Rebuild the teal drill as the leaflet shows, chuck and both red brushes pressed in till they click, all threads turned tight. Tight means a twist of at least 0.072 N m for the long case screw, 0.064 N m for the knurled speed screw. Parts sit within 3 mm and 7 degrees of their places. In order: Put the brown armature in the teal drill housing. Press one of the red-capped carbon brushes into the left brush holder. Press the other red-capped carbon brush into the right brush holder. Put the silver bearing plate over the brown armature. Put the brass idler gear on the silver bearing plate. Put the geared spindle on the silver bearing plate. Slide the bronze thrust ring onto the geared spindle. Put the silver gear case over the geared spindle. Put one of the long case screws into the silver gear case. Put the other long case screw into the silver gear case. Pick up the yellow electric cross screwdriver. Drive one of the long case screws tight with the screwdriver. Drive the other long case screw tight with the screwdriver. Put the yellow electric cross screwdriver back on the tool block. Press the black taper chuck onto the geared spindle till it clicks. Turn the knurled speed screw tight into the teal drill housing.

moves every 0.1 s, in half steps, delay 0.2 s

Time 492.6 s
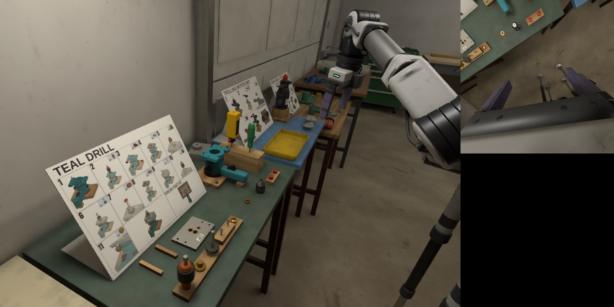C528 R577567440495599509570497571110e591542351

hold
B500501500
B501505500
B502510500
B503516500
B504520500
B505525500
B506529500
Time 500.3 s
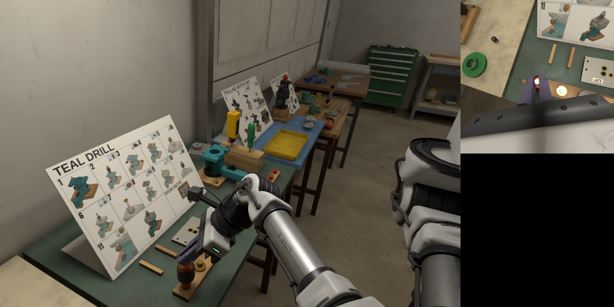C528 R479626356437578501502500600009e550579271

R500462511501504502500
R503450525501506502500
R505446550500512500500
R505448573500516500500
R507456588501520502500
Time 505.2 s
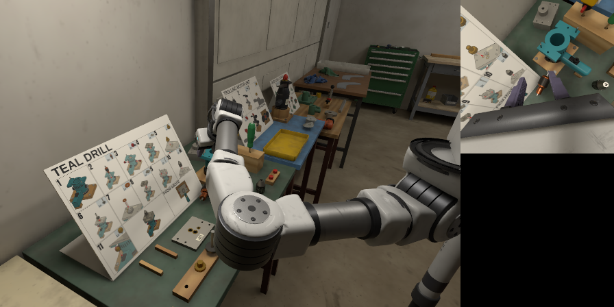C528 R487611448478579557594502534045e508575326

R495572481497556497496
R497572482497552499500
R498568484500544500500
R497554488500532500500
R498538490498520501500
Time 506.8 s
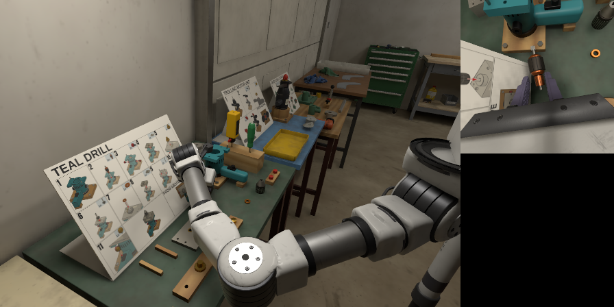C528 R484639442515581557596500473031e510597325

R499532498
R500524500
R500516500
hold
R500502500
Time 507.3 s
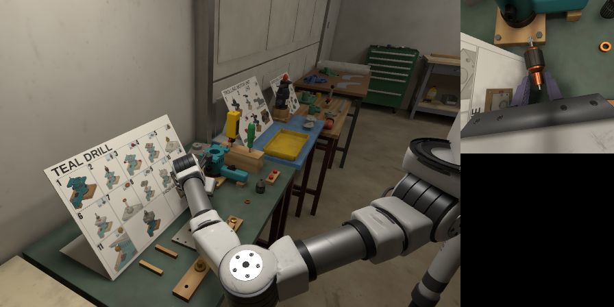C528 R484647441515581557597500474031e511601324

R500500500500500500469
hold
hold
hold
hold
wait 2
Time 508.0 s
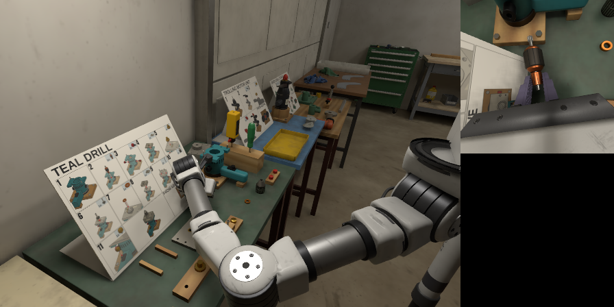C528 R484648441515581557597500474022e512602325

hold
R502496499500498500500
R505492496
R513486490500492500500
R523482482497486499500
R530484473497478499500
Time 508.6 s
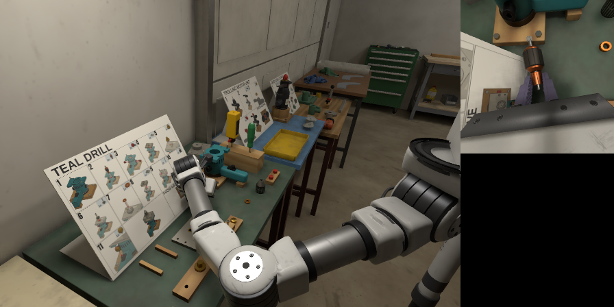C528 R485647441515581557597500475021e512601324

R535488469500472500500
R536496466500470500500
R537500468497470499500
R533502470497470499500e517498467
R530504473497474499500
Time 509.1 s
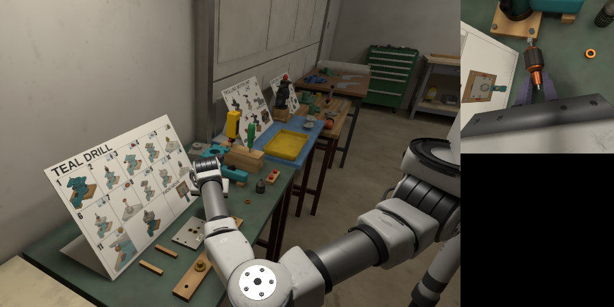C528 R493645434502582557600500496021e515598313

R524504478497480499500
R516502485498486501500
hold
hold
R500498500502500499500
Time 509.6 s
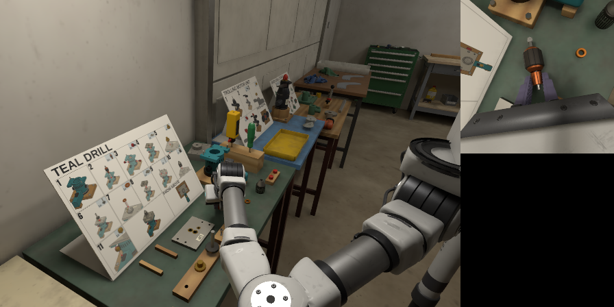C528 R500646427491584553598500517021e518597306

hold
hold
R500498500503500501500
R500500500
R500502500505500502500
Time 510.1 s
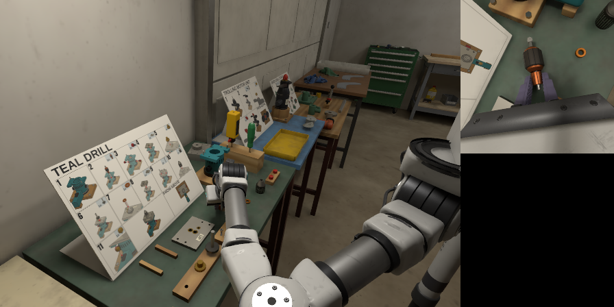C528 R500646427490584553598500518021e518597306

R500504500507500502500
R502502499507500502500
R502504499504500500512
hold
hold
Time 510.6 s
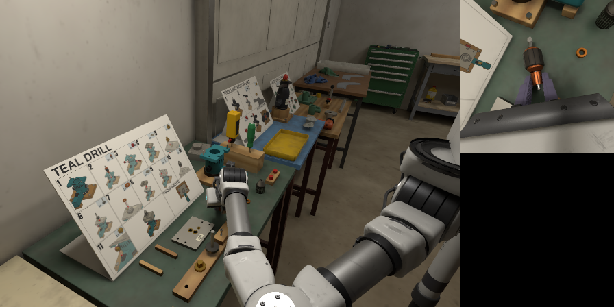C528 R500647427489582557598500518021e520600304

hold
R500498500
R500492500
R500484500
R501474502
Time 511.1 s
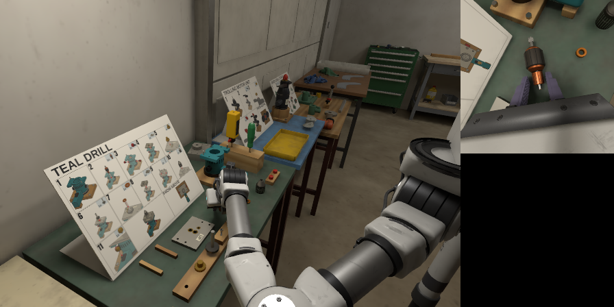C528 R500647427490581557598500518033e520600304

R498464507498500501500
R495464519493500498500
R493472531486500497500
R490486547479500495500
R487496559474500495500
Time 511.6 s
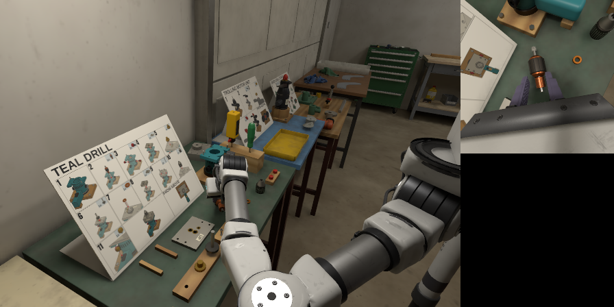C528 R499639430490583554598500518033e518595307

R488500563473500496500
R489500558475500497500
R492500544481500497500
R494500528488500498500
R496500512494498500500
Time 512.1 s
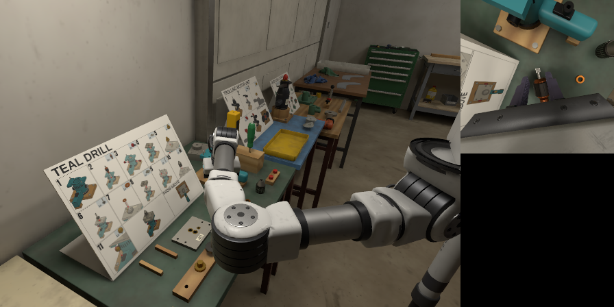C528 R496638445493594534598500518033e507584332

R500500504
R500500500500500500500
hold
hold
hold
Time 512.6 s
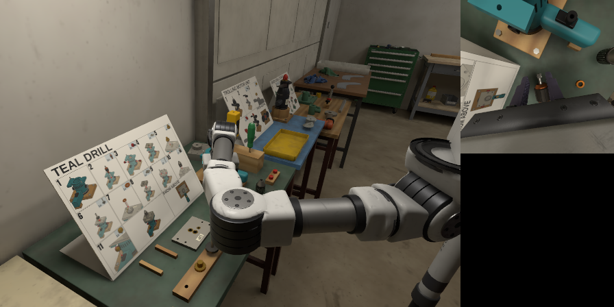C528 R496638447494595530598501519033e506582339

R502508499500500500497
R503516501
R503524501
R502530499500502500500
R502534499
R500532500
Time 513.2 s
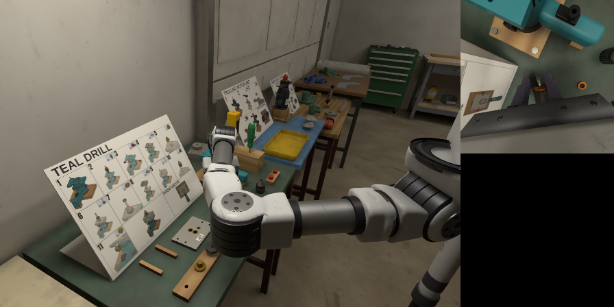C528 R496642448494595530598500519030e506584339

R500522500
R500514500
hold
hold
R500500500499500498470
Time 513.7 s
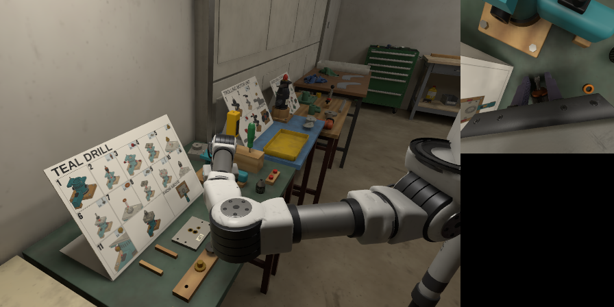C528 R497648447494595530598500518030e506587339

hold
hold
hold
hold
hold
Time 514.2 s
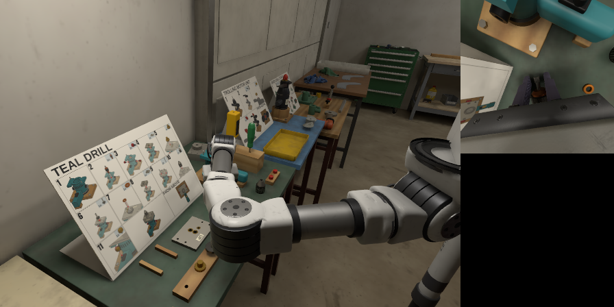C528 R497648448495595530598500518019e506587339

hold
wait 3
R499494498
R501486497
R502474495
R502464493
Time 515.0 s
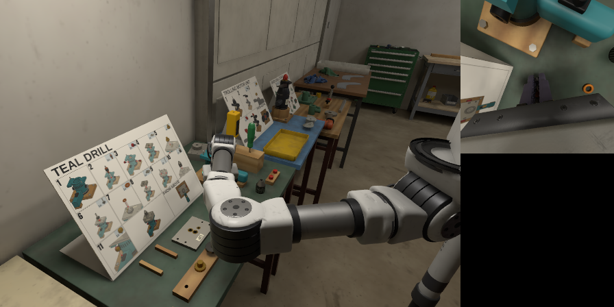C528 R497648447495595530598500518009e506587339

R502458488
R502460484
R503462480
R506464476
R506468472500500500500
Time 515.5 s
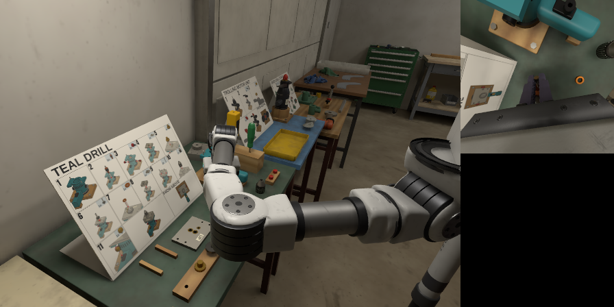C528 R497639444495595530598500518008e506583336

R505470470
R505468470
R506468472
R505464474
R505462479
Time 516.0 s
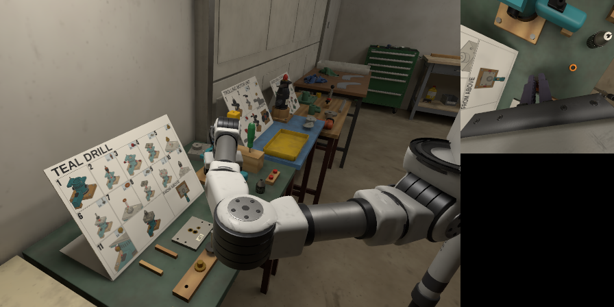C528 R498630437495595531598500518008e507578329

R503462481
R503464486
R501472491
R502480495
R501488497
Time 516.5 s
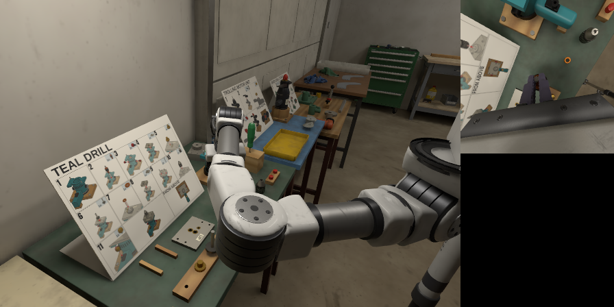C528 R499621432495595530598500518009e509574324

hold
R500498500
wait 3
R499486509503496501500
R496472523506492504500e496496512
R493454542511484506500
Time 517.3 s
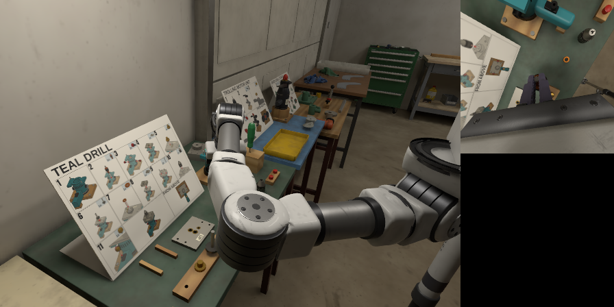C528 R500620432495595530598500518009e509573323

R489442558516478509500
R487434572519476510500
R486434579519474510500
R485440583520472512500
R485446588520472512500
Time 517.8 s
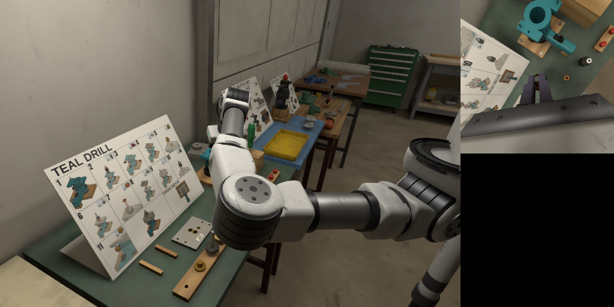C528 R497608444484590540594502533009e508568331

R485454592521474511500
R485464592521474509500
R485482588519476510500
R487498581514480509500
R489510558511486506500
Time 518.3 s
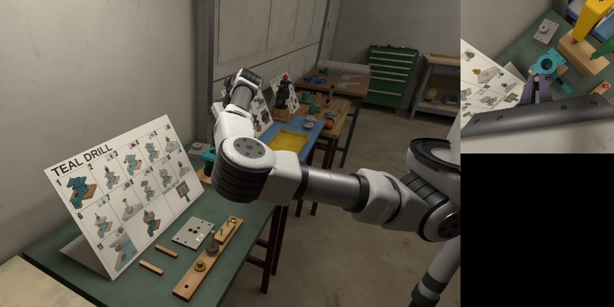C528 R494595468466580549583502556009e507561349

R495514536506492504500
R497510514
hold
hold
hold
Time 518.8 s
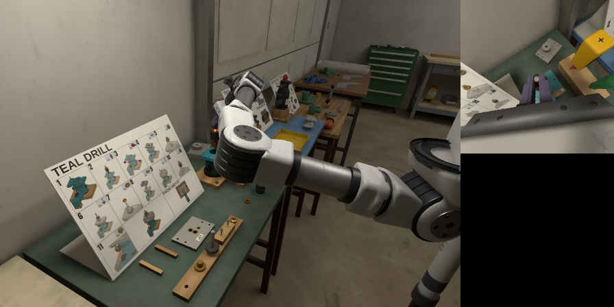C528 R492597482456574551576501565009e507562362

hold
R500508500502500499500
R500518500
R497528499
R499534498
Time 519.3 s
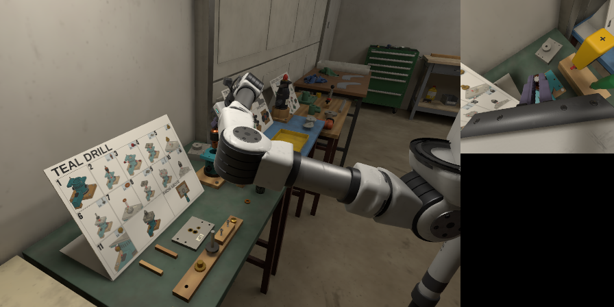C528 R492598482456574551576500565009e507563362

R499536498
R499532498
R500524500
R502518499
hold
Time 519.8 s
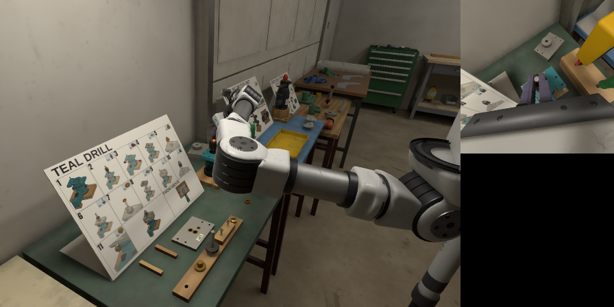C528 R491607481457574551576500565009e506567361

hold
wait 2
R500498500
R500502500
R500508500
R500510500
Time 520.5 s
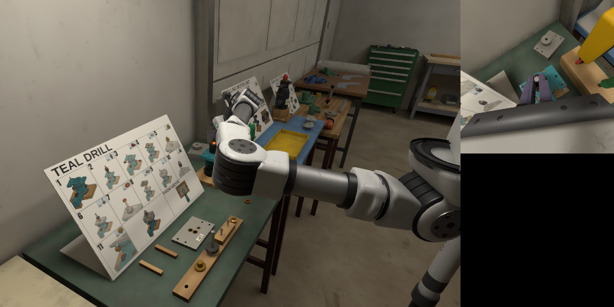C528 R491609481457574551576500565009e506569361

R502510499
R499512498
R497512499
R499510498
R499508498
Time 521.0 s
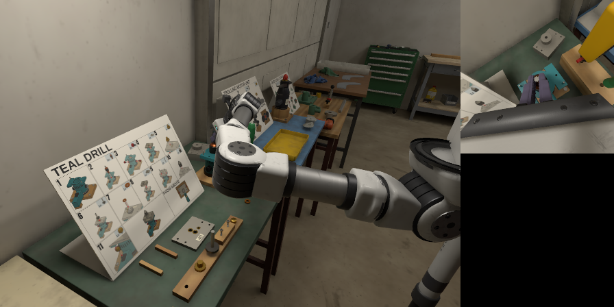C528 R491612482457574552576500565009e506570361

R499510498
R499510498
R499510498
R499510498
R498510501
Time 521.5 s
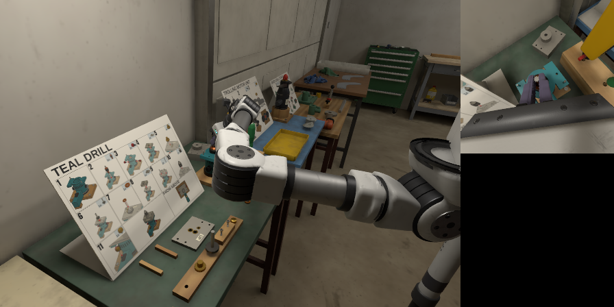C528 R491615481457574552576500564009e506572361

R498510501
R499510498
R499510498
R497510499
R497510499
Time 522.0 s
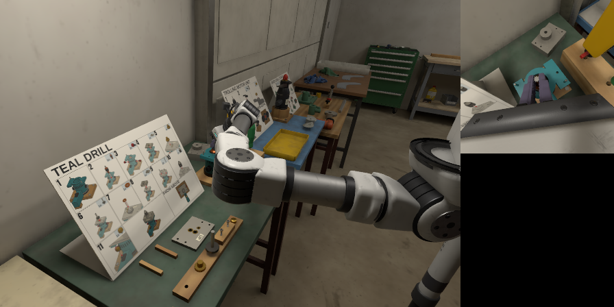C528 R491618481457574552576500564009e506574361

R497510499
R497510499
R497508499
R497504499
hold
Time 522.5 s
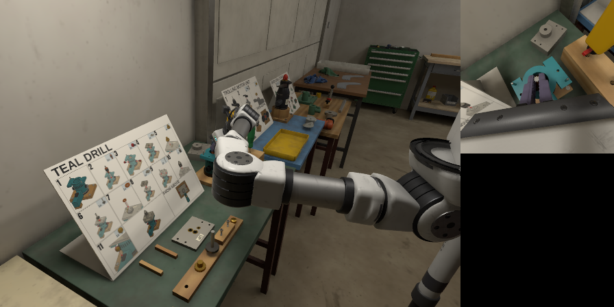C528 R491621481457574552577499564009e506576361

hold
R500500500500500500500
hold
hold
hold
R500498500
hold
hold
hold
R500500500500500500515
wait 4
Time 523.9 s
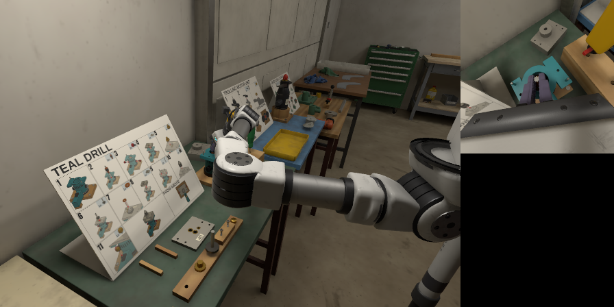C528 R491622481457574552577499564009e506576361

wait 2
R500496500
R500488500
R508474499500502500500
R520464496501506502504
R547470494503512503500
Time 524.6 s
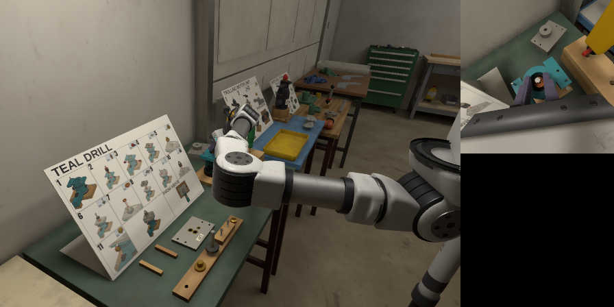C528 R491620482457574552577499564024e506575361

R572486493505518502507
R591508492507524502500
R598524492508528503504
R600534491509530505500
R600540491508528503500e499530486
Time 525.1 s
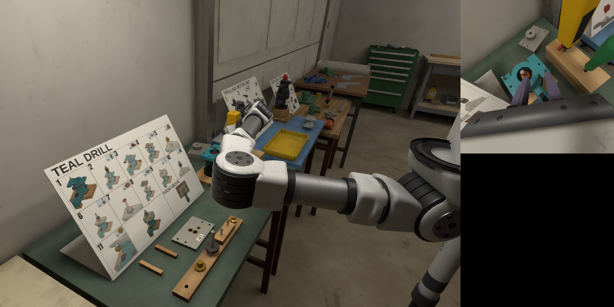C528 R506616480463571560584499554031e505574356

R598546492508528503500
R596550492508528503503
R589554491508526503500
R581556492506524504500
R562546493505518502500e507538502
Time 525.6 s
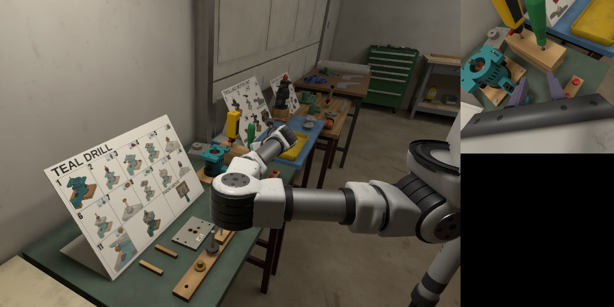C528 R532627477478565573595499530038e505584353

R541532495503510501500e505526502
R520518496e501510502
R508508499e499502503
hold
hold
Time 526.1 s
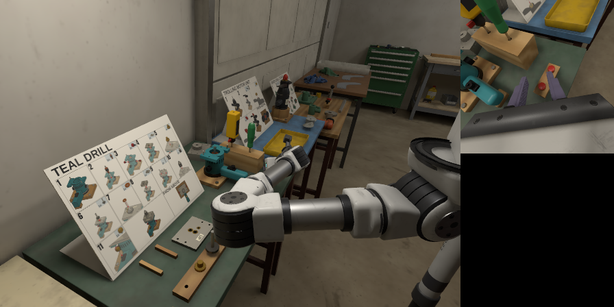C528 R547637475486562578599500517038e506593353

hold
R501508502
R503518501
R503526501499502498500
R503530501
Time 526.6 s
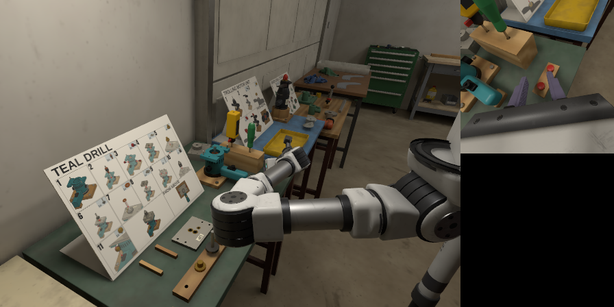C528 R547638475486562577599500517038e506593353

R503528501
R501520502
hold
hold
hold
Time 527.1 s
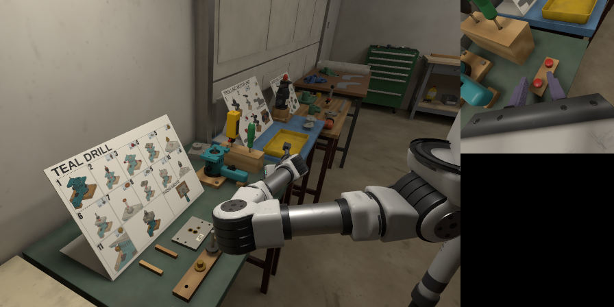C528 R547645475488562577599500516038e507598353

R500500500500500500462
hold
hold
hold
hold
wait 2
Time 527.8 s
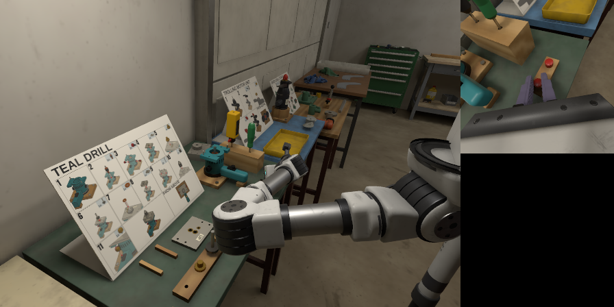C528 R547645475488562577599500516016e507599353

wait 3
R502492499
R501480497
R500464494502496495500
R498452490504490488500e497482488
R494448479504482477500
R486450469505474470500
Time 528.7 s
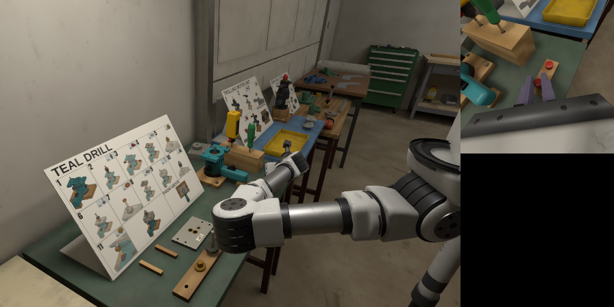C528 R547641475488562578599498517016e507597352

R476458462507470463500
R468466461507466458500
R459476462507466458500e514530443
R454484466507466458500e515528445
R447492469507466458500
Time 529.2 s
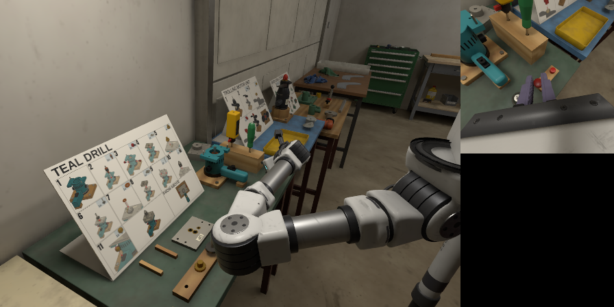C528 R543629467487562577587469539016e508600341

R442498473507466458500
R440504479507464458500
R440508483507464458500
R440510485507466458500
R439514487507466458500
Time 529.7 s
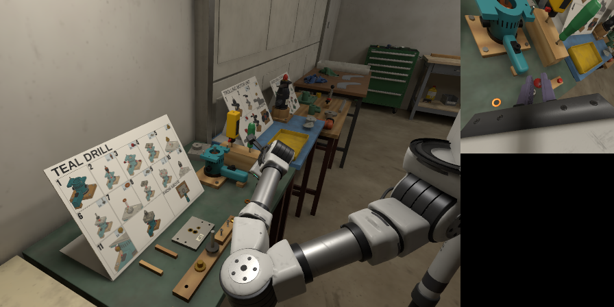C528 R528627459487562577552438559016e513610328

R438516490507464458500
R439516494507464458500e517532495
R439516498507466458500e513526501
R440518500507466458500e512526508
R439518503507466458500
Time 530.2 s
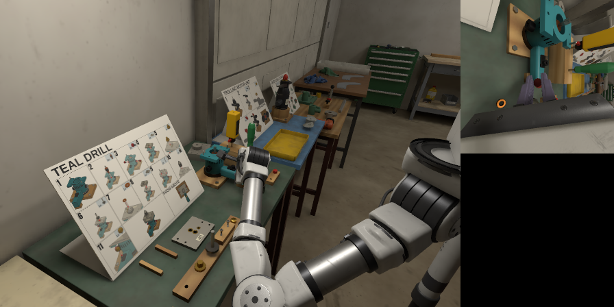C528 R512630456486563577504423564016e519620325

R440520506507464458500
R442520510507464458500
R441518513507466458500
R438518518507470463500
R442518521505474468500
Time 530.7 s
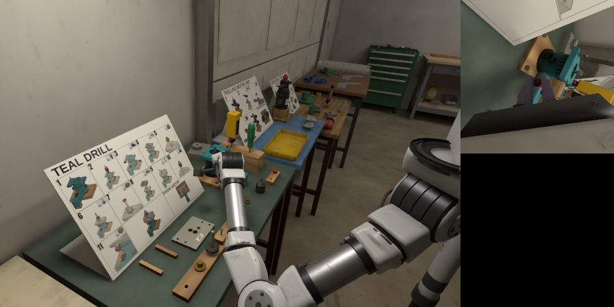C528 R496635458487563576455428552016e522627329

R452514519505480479500
R465510514502488488500
R481504507
hold
hold
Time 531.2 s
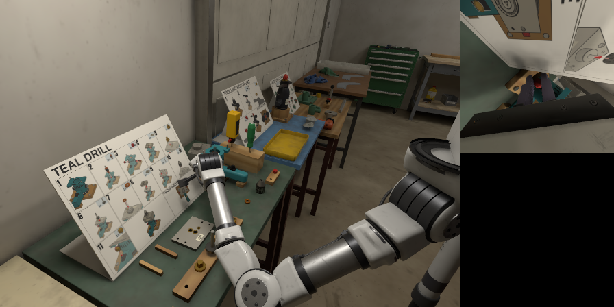C528 R482639463488564576428441538016e521628337

hold
hold
R501500502502502499500
R501500504506504498500
R505498507
R506498509
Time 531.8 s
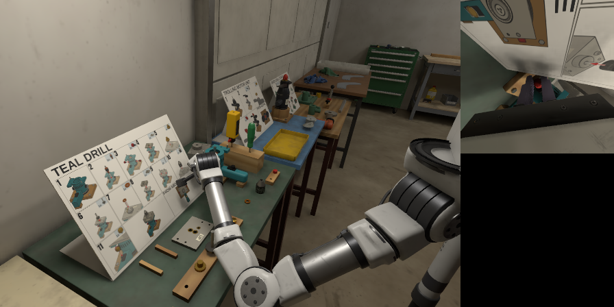C528 R481639463488563577428441537016e520628337

R506500510
R504500511
R504500511
R504500509
R506500509
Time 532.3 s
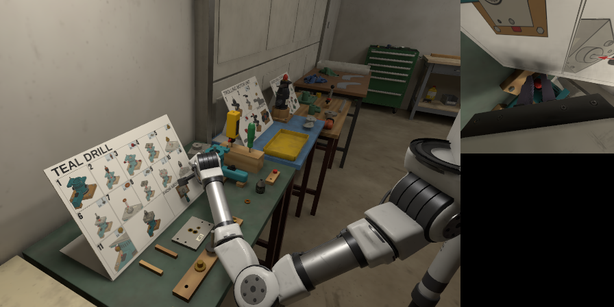C528 R483639466489562578428441537016e520628339

R504500509
hold
hold
R503500507
R508500514
R510500520
